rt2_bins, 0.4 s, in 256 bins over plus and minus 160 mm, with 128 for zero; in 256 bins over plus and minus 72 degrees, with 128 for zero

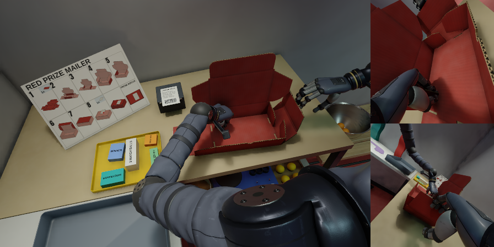R 468 -196 115, 12 48 -87, 20 85 49, 57, tips 15 13 124, 21 82 126, 4 87 125, -12 82 122, -27 84 109. L 573 92 18, 23 2 -97, -38 92 -7, 0, tips 15 -36 123, 21 -48 125, 6 -48 124, -12 -46 121, -25 -47 108. Base. Camera 7 307 739, 66 -8 -75, -26 -96 -13

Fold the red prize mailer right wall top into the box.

0 137 166 135 126 129 131 54 128 120 128 128 135 129 128 137 127 128 136 128 128 134 127 128 128 128 128 128 128 255 128 128 128 128 128 128 128 128 128 128 128 128 128 128 128 128 128 128
